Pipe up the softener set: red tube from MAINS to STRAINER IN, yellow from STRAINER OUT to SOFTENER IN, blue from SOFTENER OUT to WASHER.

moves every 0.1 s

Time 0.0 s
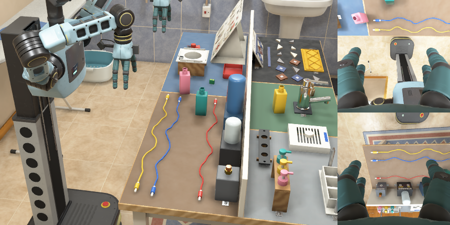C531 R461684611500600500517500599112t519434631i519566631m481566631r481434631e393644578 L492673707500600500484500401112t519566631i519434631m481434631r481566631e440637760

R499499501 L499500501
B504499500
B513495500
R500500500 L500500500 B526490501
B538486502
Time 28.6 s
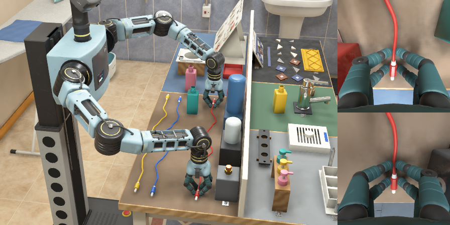C531 R526777570500600500599500484002t518491629i519510629m481513630r481489630e453712557 L551777722501600500401501516003t519510630i519490630m481486631r481512631e492693759

Rm500451450 L501504501t500474483i500538471m500541471r500461471
Lt500479488i500531479m500534479r500468480
Lt500481490i500528483m500531483r500471483
Li500529482m500531482r500471482
Lr500470482
R502500501 L501501501
R501487501501499500500 L501488501500502501500
R501471502501498500500e494495493 L501472501500503501500r500471482e495482508
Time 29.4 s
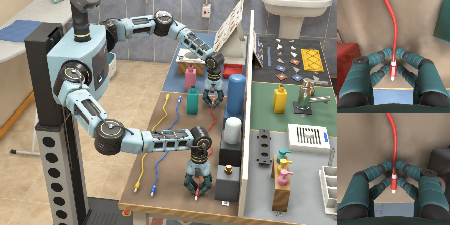C531 R526777570500600500599500484002t518491628i519510629m481513630r481488630e453711557 L551777722500600500401500516003t519510630i519490630m481486630r481512630e492693759

R501454505500495500500e495481490 L500455501500506500500e493475511
R500444509500492500500e497476491 L499445502500508500500e490472512
R500438516500487500500 L497439502500513500500r500471483e489472514
R499438523500482501500 L496438503500518501500e487473514
R499443529500478501500 L495443503500522501500
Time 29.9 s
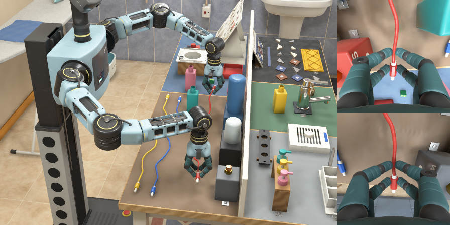C531 R526757574500600500600500496002t518491628i519510629m481513630r481488630e453704555 L550757722501600500404501528003t519510630i519490630m481486630r481512630e489683763

R499451534500476501500 L493451503500524501500m500531483
R499461537500474501500 L493461503500525501500
R499469538500474500500 L493469502500526500500i500528483
R499476538500474500500 L493477503500526500500m500530483
R499481538500474500500 L493482503500526500500t500482490r500472484
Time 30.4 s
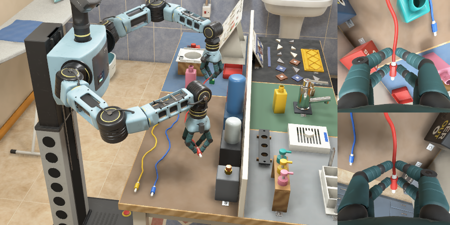C531 R525741587500600500596500529002t518491628i519510629m481513630r481488630e457699557 L547741723501600500418501558003t519510630i519490630m481486631r481512630e485678767

R498486539500474501500 L493486503500526501500
R498490539500474501500 L493490503500526501500i500527484m500529484
R498493538500474501500 L493494503500526501500e493495507
R499496538501474500500 L493497504500526500500
R498500538501474500500 L493500504500526500500m500530483
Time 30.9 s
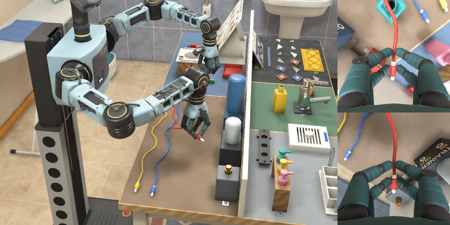C531 R523736601500600500580500560002t518491628i519509629m481513630r481489630e462698562 L543736724500600500443500582003t519510630i519491630m481486631r481512630e483677769

R498503538501474500500 L493503504500526500500
R498506538500474500500t500533474 L493507504500526501500
R499509537500474500500 L493510504500526501500
R499512538500474500500 L494513505500526501500i500527483
R500516538500474500500e510502513 L495516504500526500500t500481490
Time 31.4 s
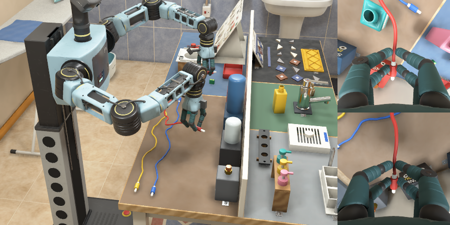C531 R522738615500600500555500583002t518492628i519510629m481513630r481489630e467699567 L540738725500600500474500597003t519510630i519491630m481486631r481512630e481679772

R502522537500474500500 L498521503500526500500i500528483
R505530535500474500500 L501528502500525500500r500471483e499505502
R511543530501477500500 L509540500500523500500
R517554523501480500500 L516551497500520500500
R524559515501485500500 L523558495500515500500
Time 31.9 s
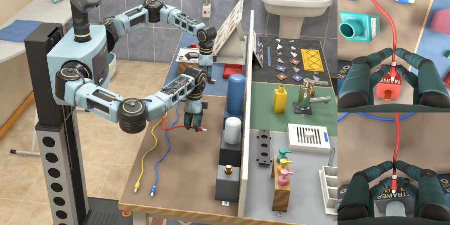C531 R524750628500600500526500597002t518492628i519510629m481513630r481489630e472703575 L541749725500600500506500600003t519510630i519491630m481486631r481512630e482682771

R530557508500489500500 L527557494500510500500
R532547502 L527550495499506500500i500527484r500472484
R530536499 L525540495
R523523498 L517527497
R514513499500499499500 L510516498500501499500
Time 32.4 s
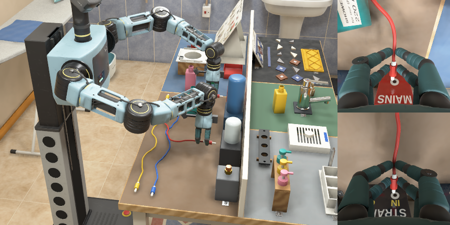C531 R534767629499600500516500599002t518492628i519509629m481513630r481489630e475709584 L550767723499600499516501599003t519510630i519491630m481486631r481512630e490690763

R507506499
L503503500
hold
Lt500482490
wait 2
L505502502500497499500t500481490i500527483r500471483
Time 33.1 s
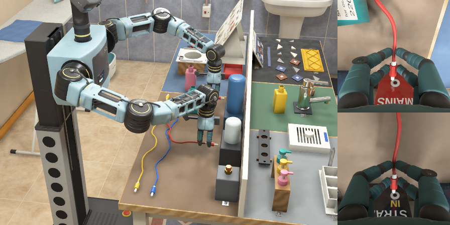C531 R535768629500600500516500599002t518492628i519509629m481513630r481489630e475709585 L551768723500600500516500599003t519510630i519491630m481486631r481512630e490690762

L509502503499495498500i500528483
L512503502499495498500m500531482
L513502501e504497494
L513502499
L513502499
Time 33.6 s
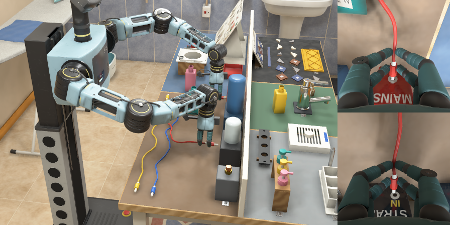C531 R535768629500600500516500599002t518492628i519509629m481513630r481489630e475709585 L554768723502600499512501599003t519510630i519491630m481487631r481512630e491690760

L510502499m500530483
Li500527484r500472484
Lt500488494i500519490m500522489r500479490
Lt500500498i500502498m500506497r500495497
Lt500509500i500490501m500494500r500507500
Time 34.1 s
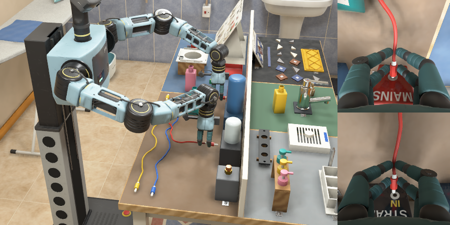C531 R535768629500600500516500599001t518492628i519509629m481513630r481489630e475709585 L556768723502600499512501599004t519511630i519491629m481486631r481514631e492691758

Lt500511501i500487501m500493500r500508500
Lt500510502i500487502m500492501r500508501
Lt500504501i500494501m500496501r500505501
Lr500502500
hold
L501502501500502501500r500499500
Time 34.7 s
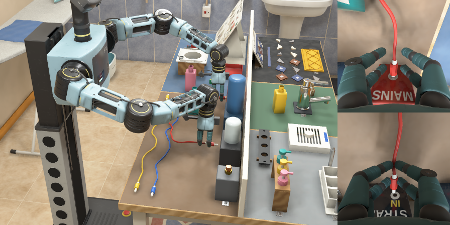C531 R535768629500600500516500599001t518492628i519509629m481513630r481489630e475709585 L556768723502600499512501599026t519521631i519479631m481479632r481521631e492691758

L500503501501505502500
hold
hold
hold
hold
Lt500495500i500505500m500506500r500495500
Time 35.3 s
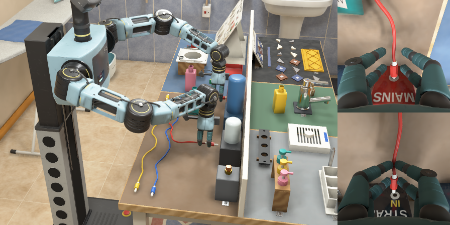C531 R535768629500600500516500599001t518492628i519509629m481513630r481489630e475709585 L556769723500600500516500599026t519521631i519479631m481479632r481520631e493691758

hold
Lt500494500i500505500m500506500r500495500
Lt500494500i500505500m500506500r500495500
Lt500495500i500505500r500495500
Lt500496498i500506498m500507497r500494498
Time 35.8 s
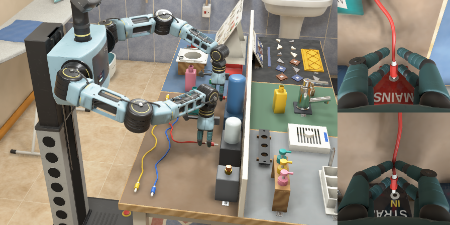C531 R535768629500600500516500599001t518492628i519509629m481513630r481489630e475709585 L556769723500600500516500599011t519513631i519486631m481486632r481515632e493691758

Lt500487493i500521489m500524488r500477488
Lt500478487i500533478m500536476r500464476
Lt500478487i500532477m500539473r500461473
Lt500474483i500538470m500543465r500456466
Li500538469m500544464r500456465
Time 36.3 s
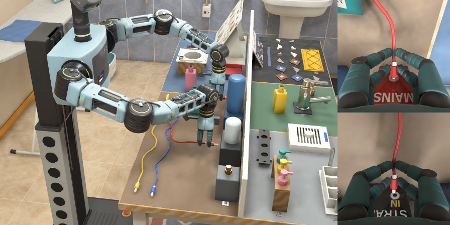C531 R535768629500600500516500599001t518492628i519509629m481513630r481489630e475709585 L556769723500600500516500599001t519508629i519491629m481488631r481513631e493691758

hold
Lm500543465
Li500537470r500457466
Lm500542466
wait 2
R505502501500498499500
R508502501500496498500
R512502500
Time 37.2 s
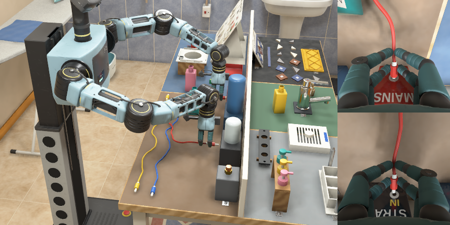C531 R537768629501600501514499599001t518492628i519509628m481513630r481489630e475709585 L556769723500600500516500599001t519508629i519491629m481488631r481513631e493691758

R514502499
R517502498500499499500 L506502499
R519503498 L510503499499499501500
R519503498 L514504498i500537471r500457467
R520504497 L518505497
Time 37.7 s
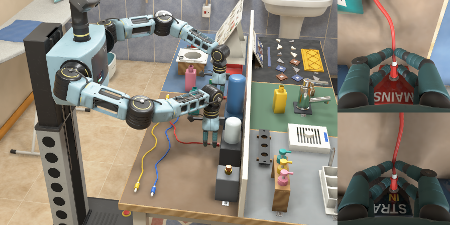C531 R541768629502600501512499599001t518492628i519509628m481513630r481488630e477709589 L556769723499600499515501599001t519508629i519491629m481488631r481513631e493692756

R520505498 L519505498
R521505497 L521506497500500499500
R519506498
hold
R514505499 L514506499
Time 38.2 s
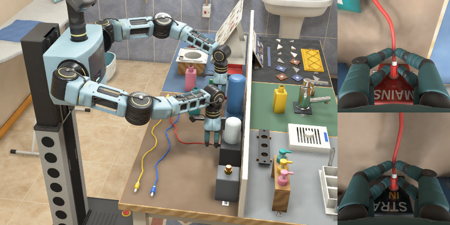C531 R542768628502600501512499599001t518492628i519509628m481512630r481488630e478708594 L558769723500600500515501599001t519508629i519492629m481489631r481513631e495694752

R511504499 L511505499
R508503500 L508504500r500457466
R506503500 L506503500i500537470
R504502500 L504502500m500542466
R502501500 L502502500
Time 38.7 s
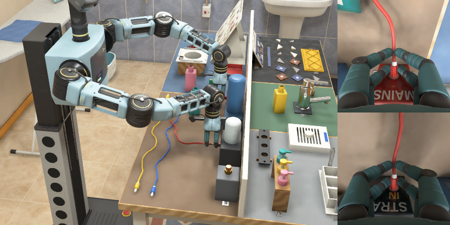C531 R542768628502600501512499599001t518492628i519509628m481513630r481488630e477708592 L557769723500600500515500599001t519508629i519492629m481489631r481513631e494693754

R501501500 L501501501
R500501501
L501502501
hold
hold
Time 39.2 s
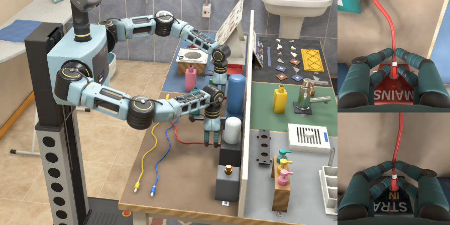C531 R542768628503600501512499599001t518492628i519509628m481513630r481488630e477709589 L557769723500600499515501599001t519509629i519492629m481488631r481513631e494692756

hold
R502501500t500530477i500458460m500453456r500546456 L502502500t500477485i500534474m500539470r500460470
Rt500515491i500474483m500469480r500530481 L503502500t500490495i500518490m500523487r500476487
R503501501t500495501i500501500m500497498r500502498 Lt500507501i500495500m500499498r500499498
Rt500487502i500513502m500509501r500490501 Lt500513502i500487502m500490500r500508500
Rt500485503i500515503m500510501r500489501 Lt500515502i500484502m500489500r500509500
Ri500514502m500510501r500489501 Lt500510502m500490501r500509501
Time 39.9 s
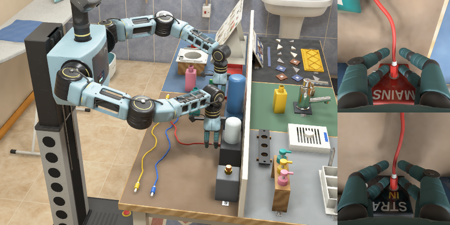C531 R542768628502600501512499599020t518481630i519517630m481518631r481482630e477708590 L557769722500600499515501599021t519519630i519482630m481482630r481519631e494692756

Rt500496501i500506501m500505501r500495501 Lt500503501i500495501m500496501r500504501
Ri500501500m500501500r500499500 Lr500501500
R501499500499501500500t500501500m500499500r500501500 L501500501t500499500r500499500
R496490499499504500500t500501500 L499490502500496500500i500501500m500501500
R490479497500509500500i500499500e496489479 L494478504500492500500
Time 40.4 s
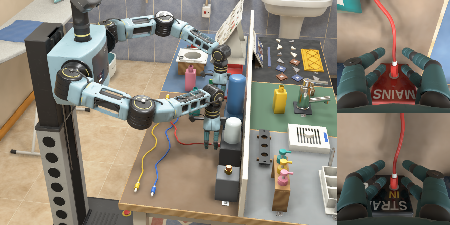C531 R542767628502600500513500599029t518477631i519523631m481523631r481477631e477708589 L557768722500600499514501599029t519522631i519477631m481477631r481522631e493692756

R479474492500515500500e490490467 L487472507500485500500e488480521
R469475486500520501500 L479472511500480500500e484480527
R462482480500524501500 L474479514500476501500e480483530
R458489475500526501500 L471486515500475501500e478488531
R456496473500527501500 L469492516500474501500e476492531
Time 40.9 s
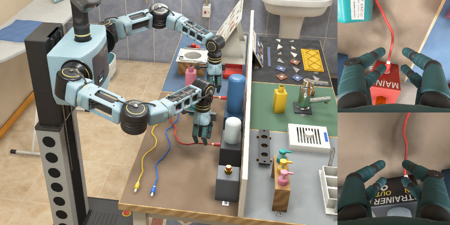C531 R531758623503600500537499593028t518478631i519522631m481522631r481477631e471706576 L550758726501600500490500599029t519522631i519478631m481478631r481522631e488685765

R455501471500527502500 L468497516500474501500e475495530
R455503471500527502500 L467500516500474501500e474497529
R456504470500527502500 L466502515500474501500e473500528
R456504470500527502500 L466502513500474501500e473501526
R456504469500528501500 L465503511500474501500e472502525
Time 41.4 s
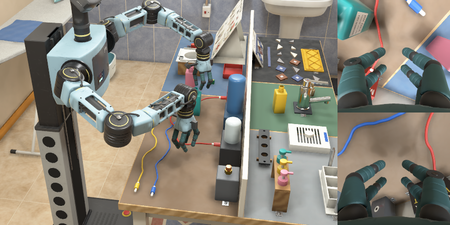C531 R516759612502600499564499577028t518478631i519522631m481522631r481478631e459707560 L538757731501600500460500592029t519522631i519478631m481478631r481522631e478685776

R456504469500528501500 L464503509500474501500e471503524
R456504470500527501500 L463503507500474501500e472505522
R457503470500527502500 L462504506500474501500e471506521
R457503470500527502500 L461504504500474501500
R458502470500527502500 L460505502500474501500
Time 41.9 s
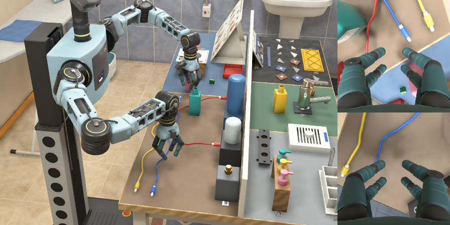C531 R497759599502600499589499546028t518478631i519522631m481522631r481478631e442705548 L522758734501600500429500570029t519522631i519478631m481478631r481522631e468686784

R458502470500527501500 L460505500500474501500
R459502470500527501500 L460506499500474501500
R460503471500527501500 L460507498500474501500
R461505472500527501500 L461509498500474500500
R464508474501527501500 L464511498499474500500
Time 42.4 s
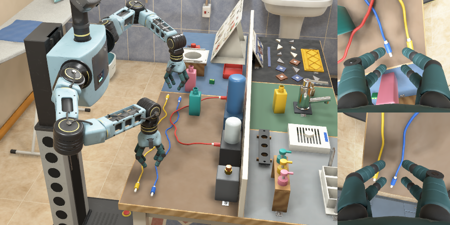C531 R481760587501600499599499512028t518478631i519522631m481522631r481478631e423699542 L506759733500600501409500542029t519522631i519478631m481478631r481522631e458690789

R469512478501525501500 L469515499499476500500
R476515482500523501500 L475518499499478501500
R485513489500516501500 L484516500500485501500
R493509494 L492510500500491501500
hold
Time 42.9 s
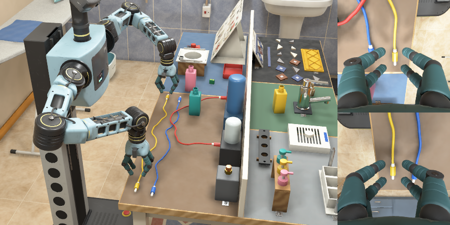C531 R472764581500600500599500485028t518478631i519522631m481522631r481478631e411694541 L496764733500600500401500517029t519522631i519478631m481478631r481522631e452693791

hold
L501502501
hold
R502502501 L502503501
R502509500 L502511501
R502517499 L502519500
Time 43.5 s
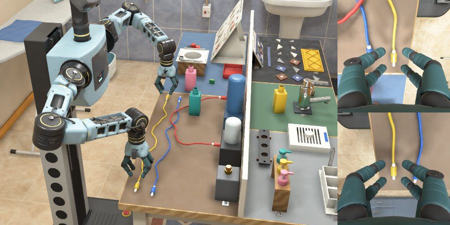C531 R472766580500600500599500484028t518478631i519522631m481522631r481478631e411694541 L496766733500600500401500516029t519522631i519478631m481478631r481522631e452693791

R501525499 L502526500
R501529500 L501529500
R501528500 L501529500
R501524500 L501526501
R501518501 L501519501
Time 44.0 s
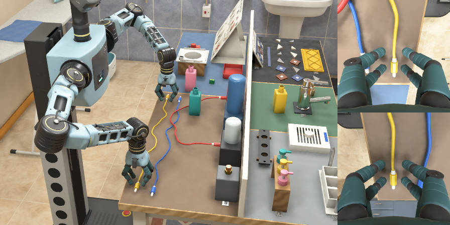C531 R472775580500600500599500484028t518478631i519522631m481522631r481478631e413697541 L496775732500600500401500516029t519522631i519478631m481478631r481522631e456693790

R501512501t500506500i500494500m500494500r500506500 L501513501t500493500i500506500m500506500r500494500
R501507501t500506499i500494499m500494499r500506499 Lt500494498i500506498m500506498r500494498
R501505500t500518493i500474489m500473489r500526489 L501505501t500482493i500527489m500527489r500473489
Rt500505500i500496500m500495500r500504500 Lt500468482i500544470m500545469r500456469
Ri500499502m500503502r500496502 L502503500t500465474i500547454m500548453r500452453
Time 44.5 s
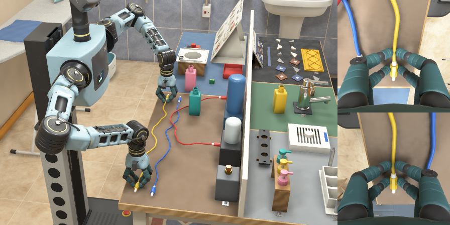C531 R471778580500600500599500484005t518489629i519510628m481513630r481485630e413698541 L496778733500600500401500516002t519510628i519492627m481488629r481513629e457694790

Rt500501500i500497500m500493498r500507498 Lt500468476i500542458m500547454
Rt500519489i500471482m500468481r500533481
Rt500532477i500455459m500453459r500548459
R501502501t500534473i500455452m500451450r500549451
hold
Rm500452451
R502500502500499500500 L502500500499501500500
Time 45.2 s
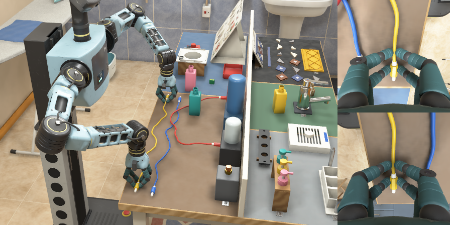C531 R471778580500600499599500484002t518490629i519508629m481512630r481488629e413698541 L496778732500600501401500516002t519510627i519492627m481489629r481513629e457694790

R503488505500493500500 L502488496499507500500
R504475510500487500500 L501475490499514500500
R506465515500480500500 L501466482500520500500
R507464519500477500500 L500464476500524500500
R510468522500474500500 L501467471500526501500
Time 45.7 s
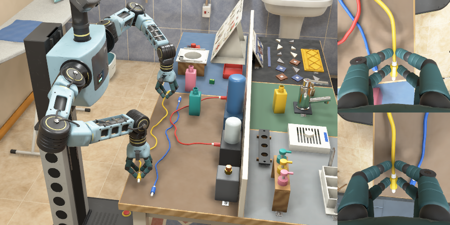C531 R473769583501600499600499501002t518490629i519508629m481512630r481488629e414697541 L496769728500600500405500532002t519510627i519492627m481489629r481513629e458692789

R511473525500474501500 L501471467500526501500
R512477527500473501500 L501476465500526501500
R512481529500473501500 L500480463500527500500
R513485529500473500500 L500483461499527500500
R513488530500473500500 L501485460499527500500
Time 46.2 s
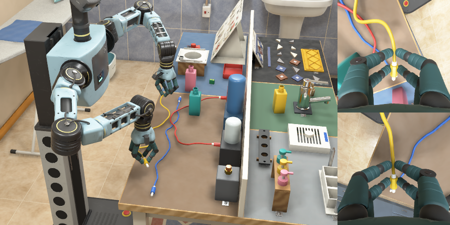C531 R477759594500600499592500539002t518490629i519508629m481512630r481488629e423700542 L496758713500600500425500566002t519510627i519492627m481489629r481513629e469688784

R516490529500473500500e528507506 L503487460499527501500
R518492529500474500500e531504508 L506489460499526501500
R522495527501474501500e531505509 L512490462499526500500
R525497526501474501500 L516491464499527500500
R529499524501473500500 L523491467499527500500
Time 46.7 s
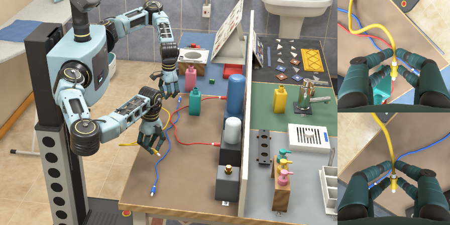C531 R484756605500600500573500568002t518490629i519508629m481512630r481488629e437704546 L499754698500600500452500588002t519510627i519492627m481489629r481513629e482685772

R534502522500473500500 L529493469500527500500
R540505520500473499500 L537494473500527500500
R546508517500474500500 L545496476500526500500
R550511514500475500500 L552499480499525500500
R553514510500476500500 L556502484499524500500
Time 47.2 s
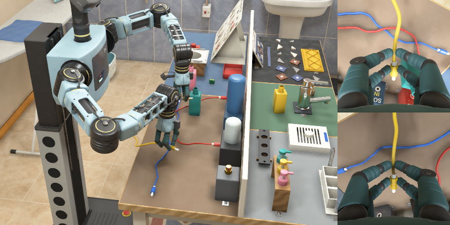C531 R499758611499600500546501589002t518490629i519508629m481512630r481488629e451707554 L514752688499600501485499599002t519510627i519492627m481489629r481513629e491684760

R555516508500478499500 L558507488499522500500e515503471
R557517505500480499500 L558511490499520499500e514503470
R556516504500483499500 L554518492499517499500
R553516501500485499500 L549523493499514499500
R548515500500489499500 L542528495500511499500
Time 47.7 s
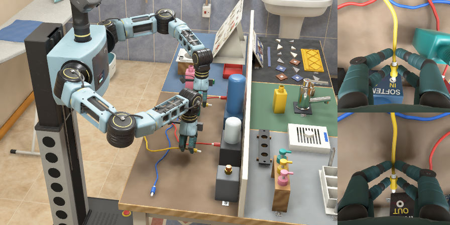C531 R520764613499600500522500598002t518490629i519508629m481512630r481488629e462709564 L535756684499600500509500600002t519510627i519492627m481489629r481513629e496686749

R543513499500492499500 L536532497500508499500
R537512498500495499500 L529534499500505499500
R531510497 L523533500500503499500
R522508498 L515525501
hold
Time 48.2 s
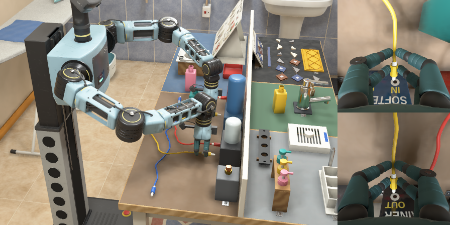C531 R532768613499600500516500599002t518490629i519508629m481512630r481488629e469710573 L544767683499600500516500599002t519510627i519492627m481489629r481513629e499693741

hold
R503501500 L502504501500500499500
L502502501
hold
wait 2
R505502501499499498500e498496496 L505503501499499498500
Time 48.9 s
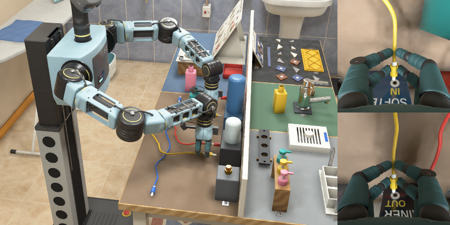C531 R533768612500600500516500599002t518490629i519508629m481512630r481488629e469710573 L544768683500600500516500599002t519510627i519492627m481489629r481513629e499694741

R509503502499498496500 L509504501499498497500
R512502501 L513504501499498497500
R514502500 L515504500
R517502499 L517503498
R519502498 L518503498500500499500
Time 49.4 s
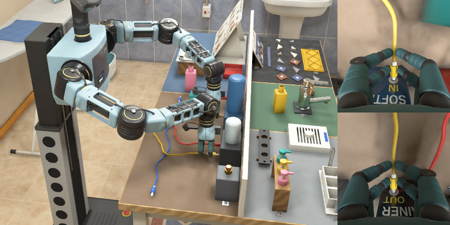C531 R536768612503600499515500599002t518490629i519508629m481512630r481488629e470709575 L548769683503600499514500599002t519510627i519491627m481489629r481513629e499695739

R519503498 L519504498
R521504497 L520505498
R520505498 L520506498
R521505498 L521506498
hold
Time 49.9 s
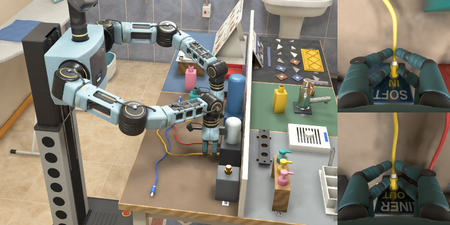C531 R540768612503600499514500599002t518490629i519508629m481512630r481488629e473709580 L551769683503600499514500599002t519510627i519491627m481489629r481513629e500697734

hold
R513505499 L514506499
R510504499 L511505499
R507503500 L508504500
R505502500 L505504500
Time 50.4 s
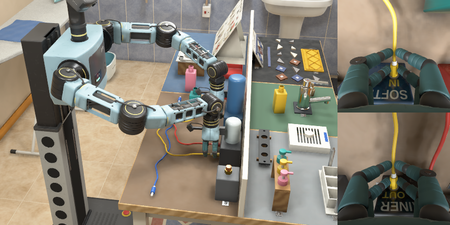C531 R540768612503600499515500599002t518490629i519509629m481512630r481488629e473709581 L551769683504600500514500599002t519510627i519491627m481489629r481513629e500697734

R503501500 L504503501
R501501500 L502502501
R500501501 L501502501
R499501501 L500502501e499493507
Le500494504
